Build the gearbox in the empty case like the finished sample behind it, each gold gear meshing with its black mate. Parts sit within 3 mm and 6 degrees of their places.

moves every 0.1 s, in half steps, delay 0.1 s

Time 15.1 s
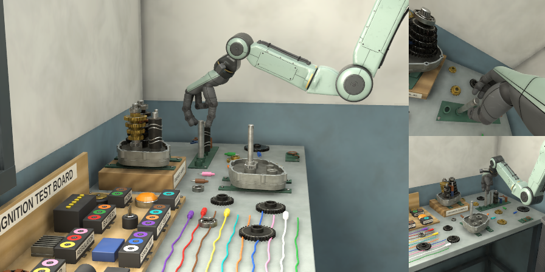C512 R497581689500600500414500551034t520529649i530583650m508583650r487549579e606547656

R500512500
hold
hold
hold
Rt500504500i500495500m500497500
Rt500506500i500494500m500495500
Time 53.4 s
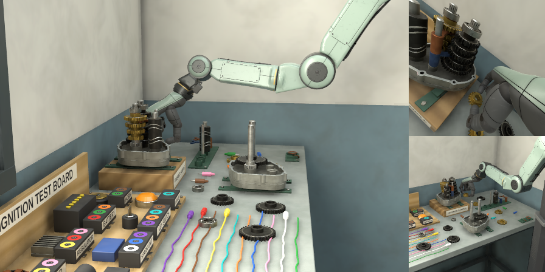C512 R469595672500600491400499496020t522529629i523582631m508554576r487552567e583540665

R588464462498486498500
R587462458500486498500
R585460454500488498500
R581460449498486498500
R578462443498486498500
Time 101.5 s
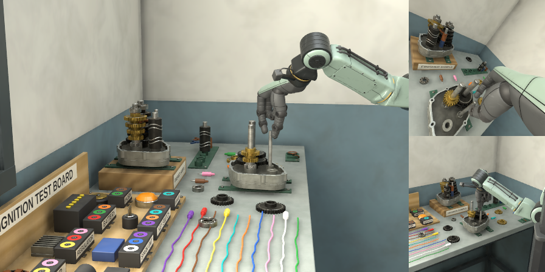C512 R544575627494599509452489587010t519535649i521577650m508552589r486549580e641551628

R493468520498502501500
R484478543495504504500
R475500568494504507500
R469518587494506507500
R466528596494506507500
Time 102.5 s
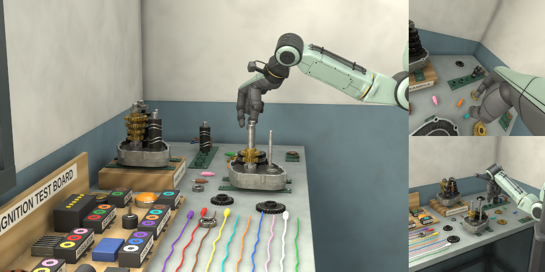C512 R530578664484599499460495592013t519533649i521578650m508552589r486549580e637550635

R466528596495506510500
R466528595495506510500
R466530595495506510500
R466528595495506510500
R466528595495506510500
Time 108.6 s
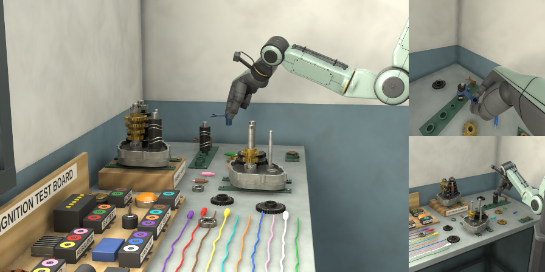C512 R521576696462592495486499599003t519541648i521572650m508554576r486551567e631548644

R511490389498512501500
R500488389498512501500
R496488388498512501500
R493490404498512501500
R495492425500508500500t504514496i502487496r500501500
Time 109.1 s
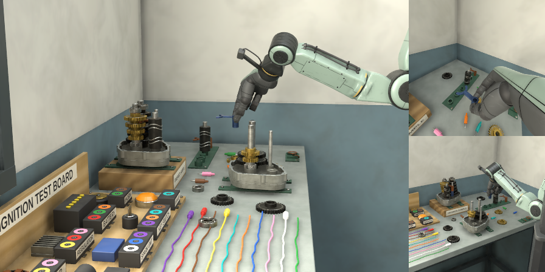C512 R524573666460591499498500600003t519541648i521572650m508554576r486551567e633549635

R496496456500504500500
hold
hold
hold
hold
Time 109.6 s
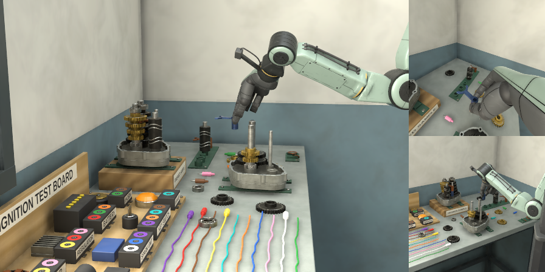C512 R523572656459591501502499600003t521541648i521573650m508554576r486552567e631548632

B493500496
B479500488
B466501479
B458501473
R508494494 B456501474
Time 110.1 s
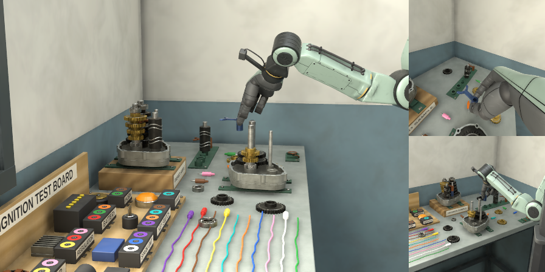C512 R528572655460592502505500600003t521541648i521573650m508554576r486552567e636548627

R502498499t501514496 B462501477
B473501483
R494504505 B488500493
hold
hold
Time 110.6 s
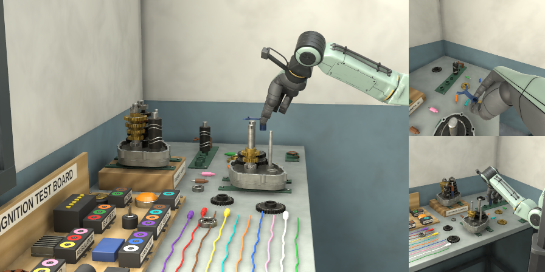C512 R542571650459591506512499599003t520541648i521573650m508554576r486552567e647549616

hold
hold
hold
hold
hold
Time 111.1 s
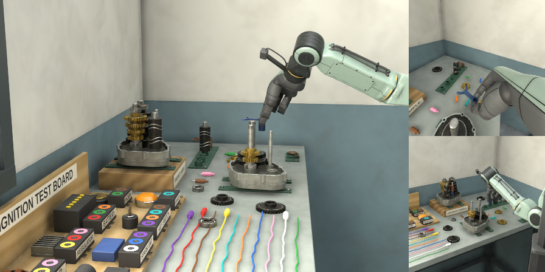C512 R542572650460591505512500599003t520541648i521573650m508554576r486552567e646549616

hold
hold
R505488479500502500500
R509478460500504500500
R511468441501508502500
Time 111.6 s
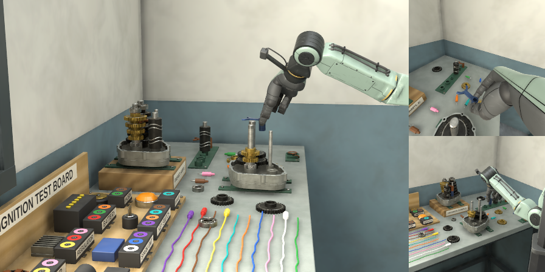C512 R542571649460591505513500599003t520542648i521573650m508554576r486552567e646548615

R511462429501510502500
R512460422501508502500
R513464424498508501500
R511490445498506501500
R505516470500504500500
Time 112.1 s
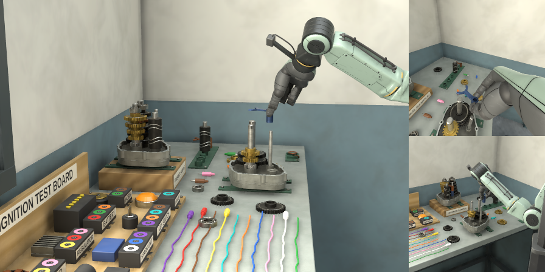C512 R545561630459591509520499598003t520542648i521573650m508554576r486552567e643547609

R501518488
hold
hold
hold
R500502500500504500500
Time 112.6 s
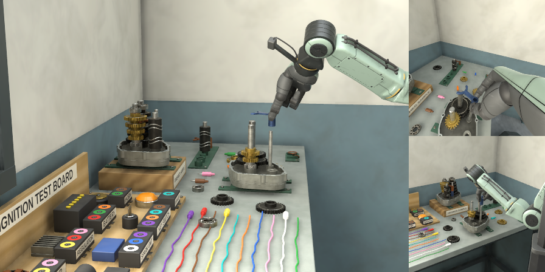C512 R546564626459591510522499598003t520542648i521573650m508554576r486552567e644547608

R497506499502508499500
R497510499504508498500
R500510500
R500510500
R500510500
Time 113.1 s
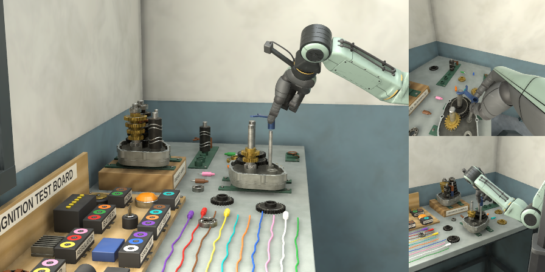C512 R545566626460591513527497596003t520542648i521573650m508554576r486552567e642547607

R501510502
R503512501
R500508500
hold
hold
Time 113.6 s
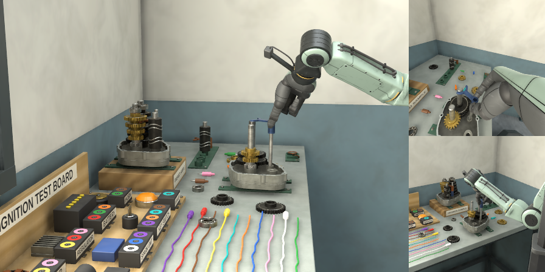C512 R545569626460591513527498596003t520542648i521573650m508554576r486552567e643547608

hold
R500522500
R500546500
R500562500
R500564500
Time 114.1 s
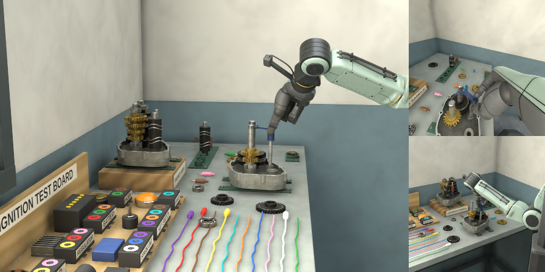C512 R545575626460591513527497596003t520542648i521573650m508554576r486552567e644547608

R501562502
R501550502
R502528499
hold
hold
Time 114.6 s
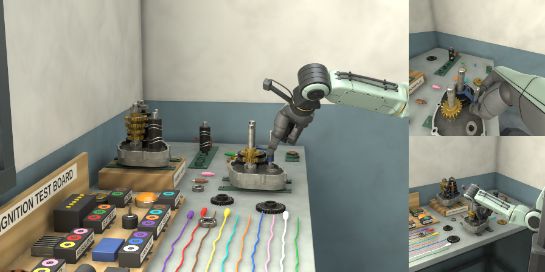C512 R545588626460591513527498596003t520542648i521573650m508554576r486552567e647548608

hold
R498504501500498500500
R498510501
R500512500
R500512500
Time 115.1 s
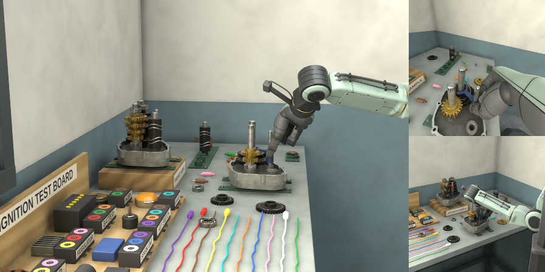C512 R545589626460591513526498597003t520542648i521573650m508554576r486552567e647548609

hold
hold
hold
Rt501507498i501493498
Rt499500500i500499500
Rt500499500i500501500
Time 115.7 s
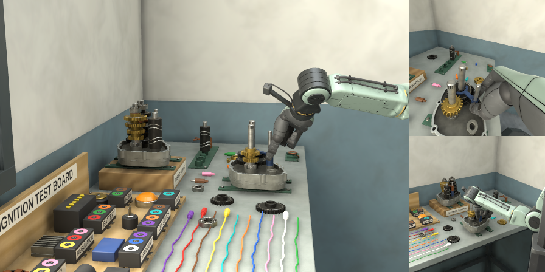C512 R545591626460591513526498597003t520541648i521573650m508554576r486552567e647548609

hold
Rt501500500i500501500
Rt501499500
Rt500495500i499504500
Ri499504499
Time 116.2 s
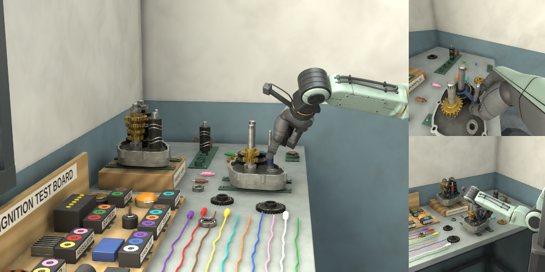C512 R545591626460591513526498597006t520539649i521575650m508554576r486552567e647548609

Rt500496500m500500502r500499502
Rt500498500i500501500r500498506
Rm500499508
Rt500499500m500499505r500499507
Rm500497506r500499506
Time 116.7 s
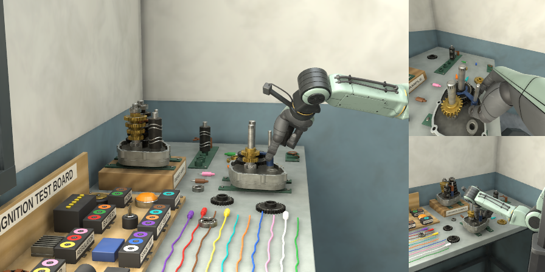C512 R545591626460591513526498597013t520534649i520579650m509553579r486550572e647548609

Rm500498505r500499506
hold
R501490502
R501474502m499501502
R500452500
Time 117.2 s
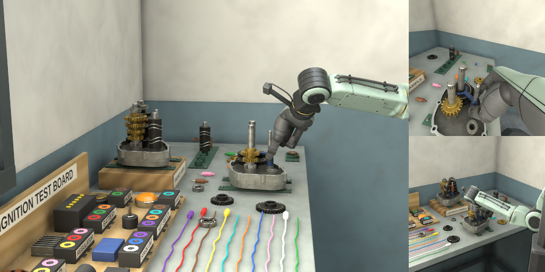C512 R545590626460591513526498597012t520534649i521579650m509550587r486549579e647548609

R500428500
R502414499m500501501
R500410500m500501501
R498424492m500501501
R496450479500500500500
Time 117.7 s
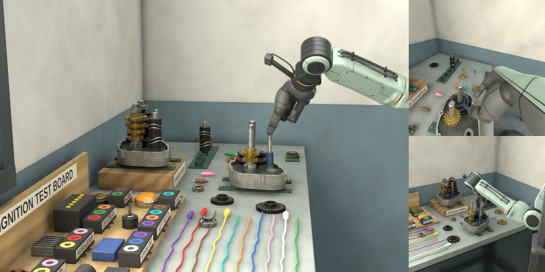C512 R545570626460591513526498597012t520534649i521579650m508552589r486549580e644547608

R497474477
hold
hold
hold
hold
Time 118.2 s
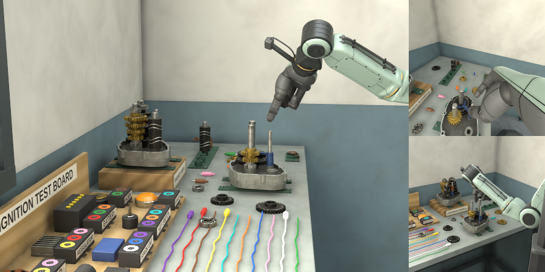C512 R545563623460591513526498597013t520534649i521579650m508552589r486549580e641546606

hold
hold
Rt500495501i500507502m500500505
Rt499481503i501521503m499505525
Rt500465501i504535501m498532550
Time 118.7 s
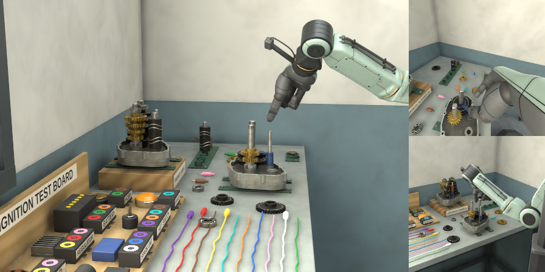C512 R545563623460591513526498597014t519533649i521580651m508552590r486549580e641546606

Rt500461498i508536498m499561553
Rt501471496i507526496m501559533
Ri506512497m503545510
Rm502521501
Rm501510500
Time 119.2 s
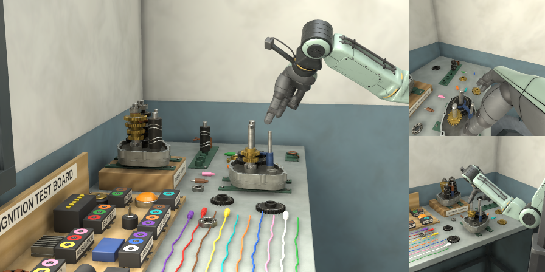C512 R545563623460591513526498597112t520489648i529624649m507616650r486549580e641546606

Ri501501500
hold
hold
hold
R503504492499490498500t500506502i500498501m500499500
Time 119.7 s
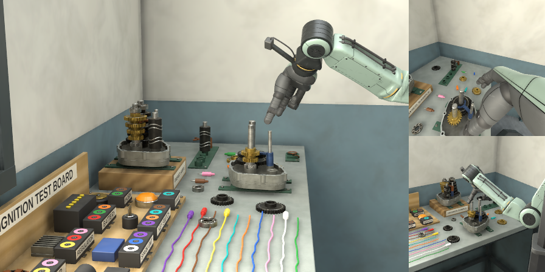C512 R545563623460591513526498597115t520487647i531626649m508626650r486549580e641546606

R508508485498480496500t500510502i500495501m500495500
R512512478499472494500t500513501i500492501m500492500
R512514474501468493500t500511500i500490500m500489500
R511516472499466494500t500508499i500490499m500489499
R512516471498464492500t499508500i500490500m500489500
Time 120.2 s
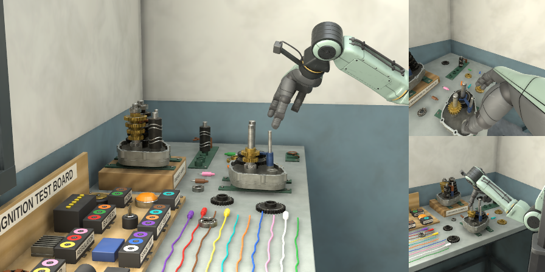C512 R547566618462592505506497600097t520501649i531616650m508618650r486549580e647548607

R512516471500464491500t500504500i500495500m500490500
R511516472501466493500t500504500i500495500m500495500
R509516473501466493500t500501500i500499500m500501500
R509516473501466493500t500506500i500497500m500499500r500500499
R506516472503466492500t500501500m500498500r500499500
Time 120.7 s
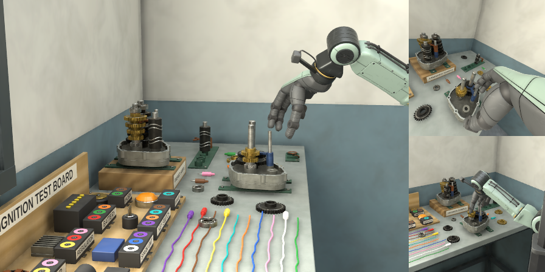C512 R550570610470595493473498596079t520508649i531606650m508606650r486549580e656551609

R503516471503464492500t500503500i500497500r500500499
R502516472504464494500t500498500r500500501
R499516471504466494500
R496516470504466494500
R495516471504466494500
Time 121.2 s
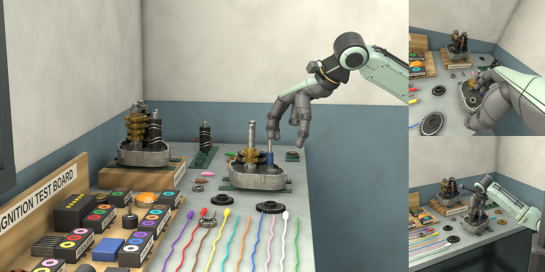C512 R551575602480597488443498582075t520510649i531603650m508604650r486548580e660551611

R493516472504466494500
R491516473506466495500
R486516473506464495500
R486516471504464496500
R484516472505466497500
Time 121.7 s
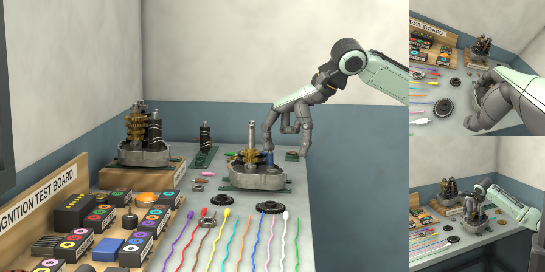C512 R549580594490599489419499558075t520509649i531603650m508604650r486549580e660551611

R482516473507466496500
R480516474507466496500
R479516472507466496500
R479520472506466499500
R479526472506466499500
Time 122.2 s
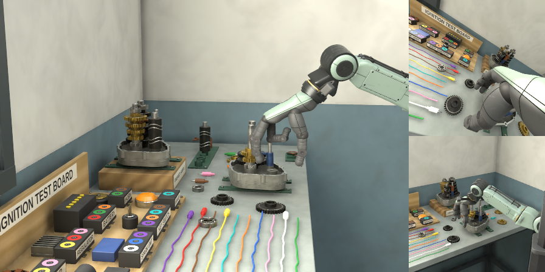C512 R545584586497600494404499528075t520509649i531603650m508604650r486549580e656551610

R481538471508466498500
R482548473506468499500
R486556480504476500500
R493554490503486501500
R498534496
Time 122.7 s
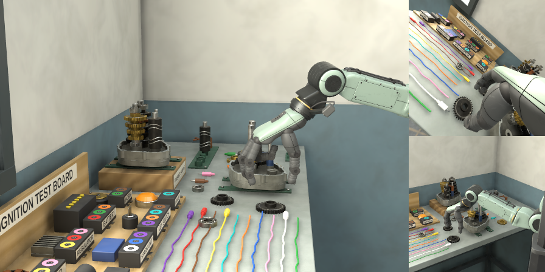C512 R539596580500600500400500499075t520509649i531603650m508604650r486549580e652550609

hold
hold
hold
R503514501
R504530500
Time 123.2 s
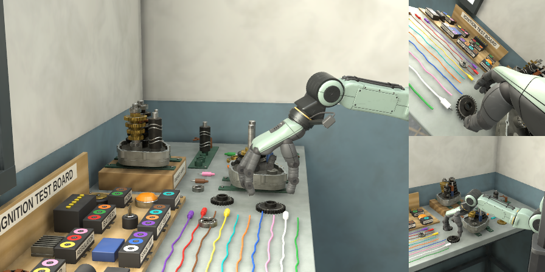C512 R539600579500600500400500497075t520509649i531603650m508604650r486549580e652550609

R504536498
R500532500
R500526500
R500518500
R500510500
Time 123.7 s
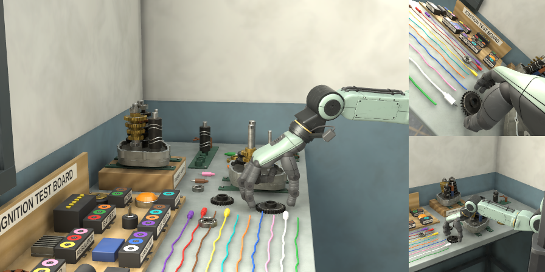C512 R540608579500600500400500497075t520509649i531603650m508604650r486549580e653550609

hold
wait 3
Rt500502500i500497500m500497500
Rt500504500i500495500m500495500
Ri500495500m500495500
R500500500t500504500i500495500m500495500
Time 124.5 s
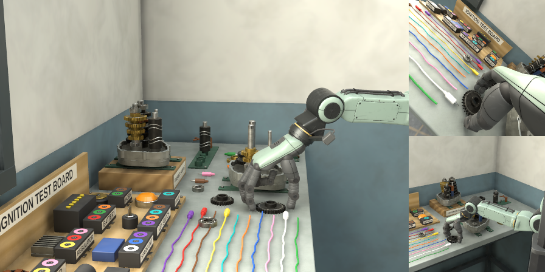C512 R540609579500600500400500497072t520509649i531601650m508601650r486549580e652550609

Rt500504500i501500500m500495500
Rt500504500i500501500m500495500
Rt500508500i500495500r500500499
Rt502528496i499485498m500488497r500500497
Rt504546489i498476496m499479494r500500496
Rt504551485i497475495m499476492
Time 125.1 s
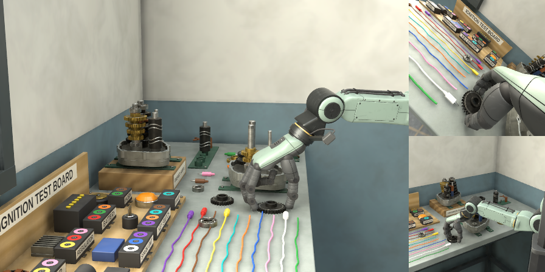C512 R540609579500600500400500497064t519514649i531596650m508596650r486549579e653550609

Rt504548485i498478495m500475493r500500497
Ri498478495r500500497
Rt505544485m500475492r500500497
Rt505545484m499475492r500501497
Rr500501497
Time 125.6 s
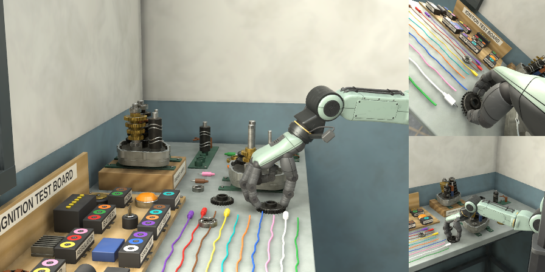C512 R539608579500600500400500497048t519523648i531588649m508592650r486549574e652550609

R503504501
R503490501r500501497
R501466502
R500438500
R500414500r500501498
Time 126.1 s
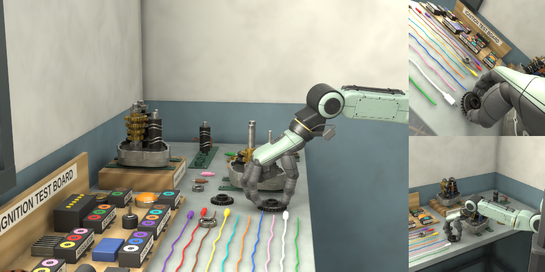C512 R540605579500600500400500497047t519523648i531588649m508592650r486550569e653550609

R501400502
R497396513
R496400527
R493412548
R491428572
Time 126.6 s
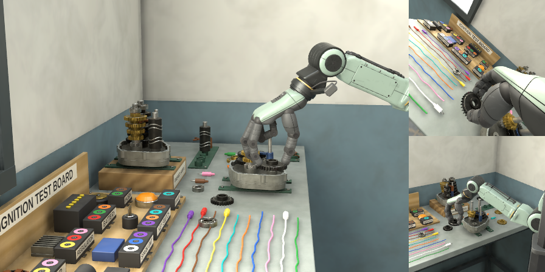C512 R540580582499600500400499497047t519523648i531588649m508592650r486551567e649549609

R490444588
R488458596
R487466598500498500500
R487468598
R488470600502498499500
